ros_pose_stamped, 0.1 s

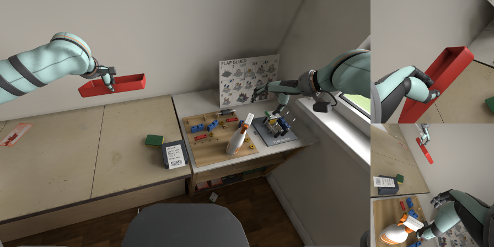R 438 -262 1090, 6 6 -100, 71 70 9, 64, tips 12 1 104, 18 78 105, 3 77 105. L 542 278 1080, 0 -1 -100, -98 -17 0, 0, tips 13 -34 104, 17 -44 105, 3 -45 104. Base. Head 0 48. Camera 109 0 1419, 61 0 -79, 0 -100 0
right_pose: {position: {x: 0.4383, y: -0.2622, z: 1.0896}, orientation: {x: 0.384, y: 0.922, z: 0.039, w: 0.016}}
right_gripper: {position: 0.0638}
right_thumb: {thumb_x: 0.0124, thumb_y: 0.0011, thumb_z: 0.1043}
right_index: {index_x: 0.0180, index_y: 0.0778, index_z: 0.1055}
right_middle: {middle_x: 0.0030, middle_y: 0.0772, middle_z: 0.1052}
left_pose: {position: {x: 0.5415, y: 0.2777, z: 1.0796}, orientation: {x: 0.766, y: -0.643, z: 0.002, w: 0.002}}
left_gripper: {position: 0.0000}
left_thumb: {thumb_x: 0.0132, thumb_y: -0.0345, thumb_z: 0.1036}
left_index: {index_x: 0.0174, index_y: -0.0440, index_z: 0.1052}
left_middle: {middle_x: 0.0030, middle_y: -0.0448, middle_z: 0.1038}
base: {forward: 0.0000, left: 0.0000, turn_left: 0.000}
head: {pan: 0.000, tilt: 0.838}

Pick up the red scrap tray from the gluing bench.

right_pose: {position: {x: 0.4380, y: -0.2623, z: 1.0897}, orientation: {x: 0.384, y: 0.922, z: 0.040, w: 0.017}}
right_gripper: {position: 0.0637}
right_thumb: {thumb_x: 0.0123, thumb_y: 0.0014, thumb_z: 0.1043}
right_middle: {middle_x: 0.0030, middle_y: 0.0773, middle_z: 0.1053}
left_pose: {position: {x: 0.5413, y: 0.2776, z: 1.0803}, orientation: {x: 0.766, y: -0.643, z: 0.003, w: 0.001}}
left_gripper: {position: 0.0004}
left_thumb: {thumb_x: 0.0158, thumb_y: -0.0556, thumb_z: 0.0935}
left_index: {index_x: 0.0157, index_y: -0.0245, index_z: 0.0952}
left_middle: {middle_x: 0.0039, middle_y: -0.0360, middle_z: 0.0988}
base: {forward: -0.0028, left: 0.0011, turn_left: 0.124}
